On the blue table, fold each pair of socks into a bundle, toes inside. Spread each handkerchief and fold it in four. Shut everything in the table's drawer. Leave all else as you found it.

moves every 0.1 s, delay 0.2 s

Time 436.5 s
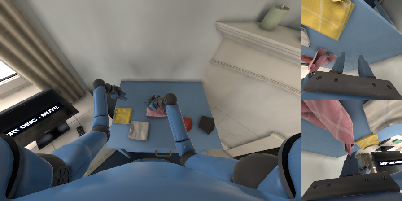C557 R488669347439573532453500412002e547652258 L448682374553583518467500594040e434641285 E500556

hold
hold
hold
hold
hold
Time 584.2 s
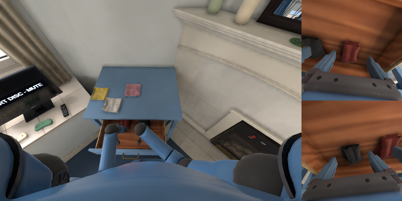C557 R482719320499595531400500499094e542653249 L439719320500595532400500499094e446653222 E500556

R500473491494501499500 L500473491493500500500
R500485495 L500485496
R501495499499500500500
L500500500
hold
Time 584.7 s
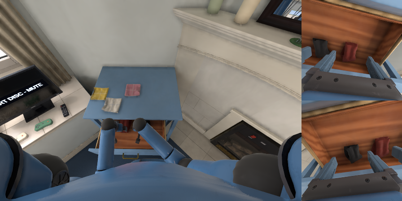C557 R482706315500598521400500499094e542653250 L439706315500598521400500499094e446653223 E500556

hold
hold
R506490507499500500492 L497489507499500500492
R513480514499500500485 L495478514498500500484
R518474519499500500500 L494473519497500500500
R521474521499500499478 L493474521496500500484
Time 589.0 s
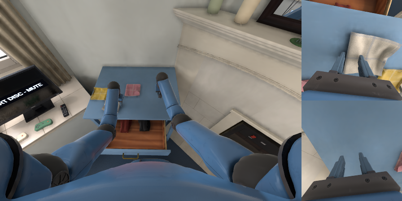C557 R520688385508598517400509499044e537631298 L429701367489599500401489508042e441640287 E500556

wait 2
L500500500
L500502500
L499503500500500500495
L498503500
L497502500500500500491
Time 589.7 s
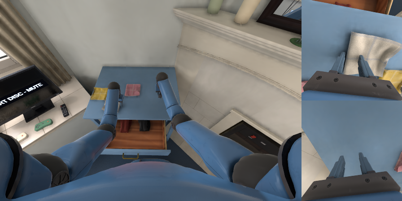C557 R520688385508598517400509499044e537631298 L429702367489599501401489508042e441640287 E500556

hold
L496502500500500501486
L496501500
L496502500500500500495
hold
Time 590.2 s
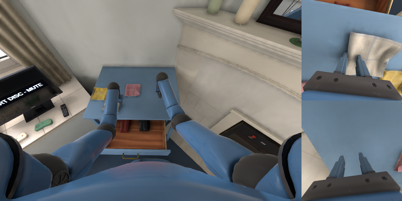C557 R520688385508598517400508499044e536631298 L428703368489599501401489508029e441640288 E500556

L497501500500499501495
L496501500
L496502501500500501496
hold
L496502500500500500492
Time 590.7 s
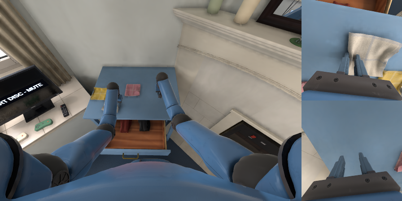C557 R520688385508598517400508499044e536631298 L427703368489599501401489508020e440640288 E500556

L495502500500500500492
L496502501500500500495
L497502500500500500495
L498502500500500500495
hold
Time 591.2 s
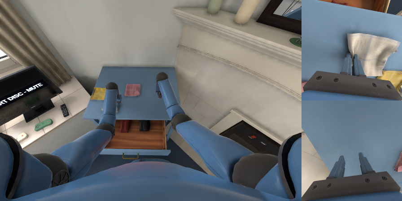C557 R520688385508598517400508499044e536631298 L425703368489599501401489508009e440640288 E500556

hold
hold
L500503499
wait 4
L501497500500500501500
L502494499500501502500
L504490499500501503500
L505487498500502504500
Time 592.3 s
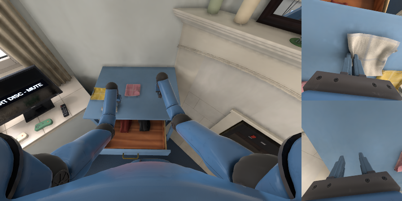C557 R520688385508598517400509499044e537631298 L425703368488599501401488508009e440640288 E500556

L507484498501506504500
L511484498501509505500
L514483497501511505500
L518482496501512505500
L520482495501512505500
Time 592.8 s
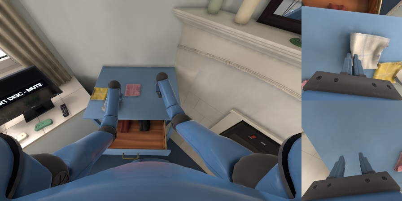C557 R520688385508598517400509499044e537631298 L429696367481598503403481516009e443642285 E500556

L520484494501511505500
L518487493501512504500
L517491493501514502500
L517492493501516502500
L517493491501516502500
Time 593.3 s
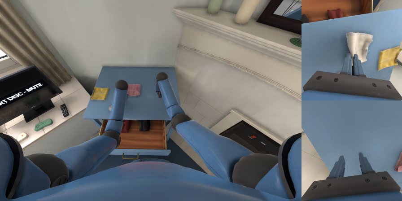C557 R520688385508598517400509499044e536631298 L439687364474596511411472537009e448645279 E500556

L518493490501516501500
L518494490501515501500
L517495490501514501500
L516495490501513501500
L515496491501512501500
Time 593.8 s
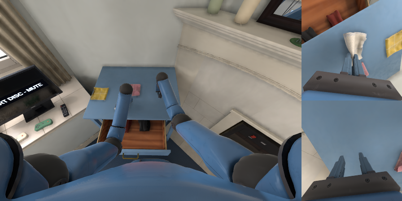C557 R520688385508598517400509499044e537631298 L449683359476595520427468561009e450648271 E500556

L513496492501510501500
L511496493500509501500
L508497494500507501500
L505498497500504500500
hold
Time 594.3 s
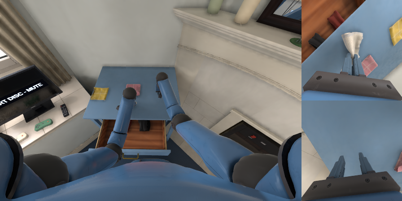C557 R520688385508598517400509499044e537631298 L456681355479594527443466575009e451650265 E500556

L500500500
hold
hold
hold
L507499494501503500500
L515498489501507500500
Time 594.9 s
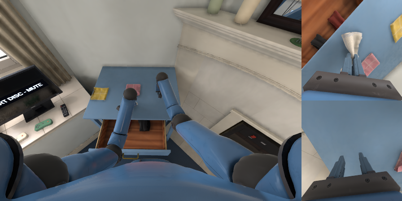C557 R520688385508598517400509499044e537631298 L457680354480594527445466577009e451650264 E500556

L521497486500510500500
L525497483500511500500
L527497481500512500500
L528496481500514500500
L529497480500514500500
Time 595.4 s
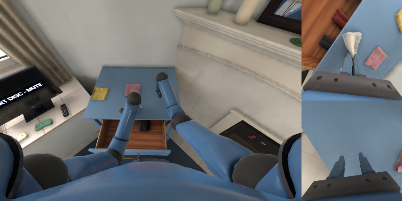C557 R520688385508598517400509499044e537631298 L468679347484594531458465584009e451652259 E500556

L529497480500515499500
L528498480500515499500
L526499481500514500500
L524501482499511500500
L522502483498507499500
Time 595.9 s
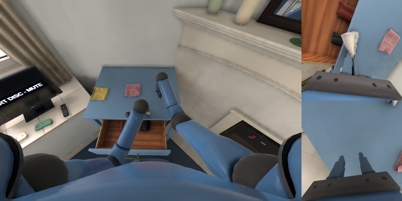C557 R520688385508598517400509499044e537631298 L483678336493594534483465592007e451653252 E500556

L521506482497505499500
L521509481497504500500
L520512483497504500500
L517514486497504499500
L512515490497504499500
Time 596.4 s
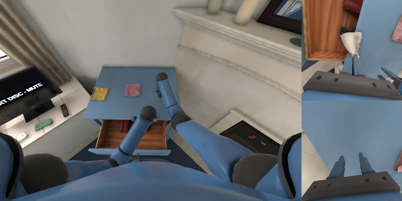C557 R520688385508598517400509499044e537631298 L495681327498595531494469595007e452653249 E500556

L508515495497503500500
L506518498497501500500
L505522500498500500500
L503525500498500500500
L502526500497500499500
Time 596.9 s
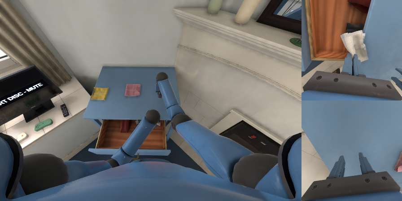C557 R520688385508598517400509499044e537631298 L501691323499597526499474597007e452653248 E500556

L501526500497500499500
L501524499498500500500
L501521499
L501519500
L500517500
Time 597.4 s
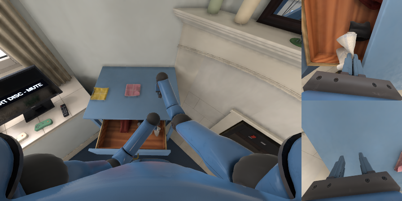C557 R521688385508598517400509499044e537631298 L502705323500598522499478598007e452653248 E500556

L499515500
L499513500
L500511500
L500506500
hold
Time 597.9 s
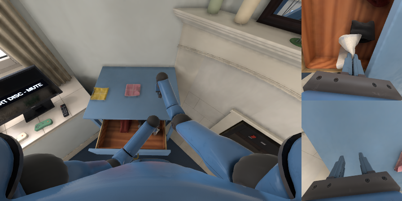C557 R520688385508598517400509499044e537631298 L502713323500598522499478598007e452653248 E500556

hold
hold
hold
hold
hold
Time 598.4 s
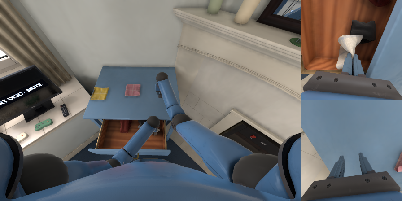C557 R520688385508598517400509499044e537631298 L502714323500598522499478598007e452653248 E500556

hold
hold
L499501498499505500500
L497503496499510500500
L495504495500513500500
